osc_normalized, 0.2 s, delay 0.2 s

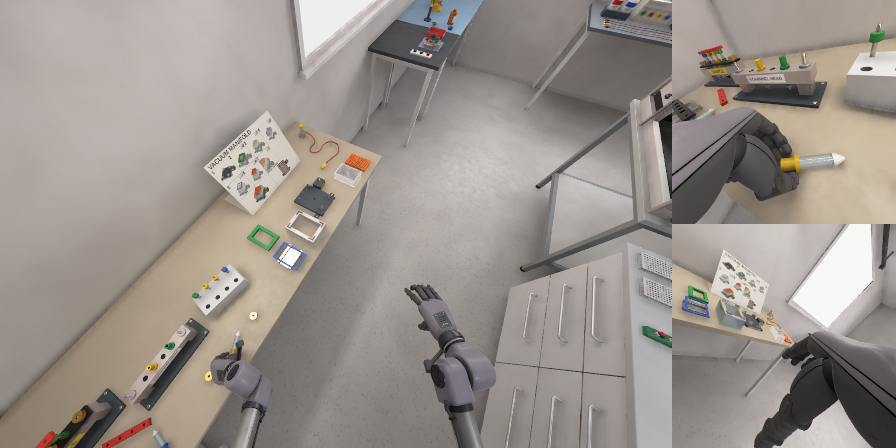R 325 -255 208, 33 9 -94, 91 25 34, 96, tips 15 -12 123, 26 105 124, 5 106 125, -16 106 122, -40 102 103. L 188 380 18, 31 4 -95, 24 -97 3, 25, tips 15 -26 124, 22 -67 125, 5 -66 125, -11 -40 66, -27 -38 60. Base. Head 0 62. Camera 224 0 968, 47 0 -88, 0 -100 0

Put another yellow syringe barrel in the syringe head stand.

[0.000, 0.000, 0.000, 0.000, 0.000, 0.000, -1.00, 0.000, 0.000, 0.000, 0.000, 0.000, 0.000, 0.000, 0.000, 0.000, 0.000, 0.000, 0.000, 0.000, 0.000, 0.000, 0.000, 0.000, 0.000, 0.000, 0.000, 0.000, 1.00, 0.000, -0.019, -0.003, -0.002, 0.029, -0.003, 0.000, 0.017, -0.002, 0.000, 0.000, 0.000, 0.000, 0.000, 0.000, 0.000, 0.000, 0.000, 0.000, 0.000]
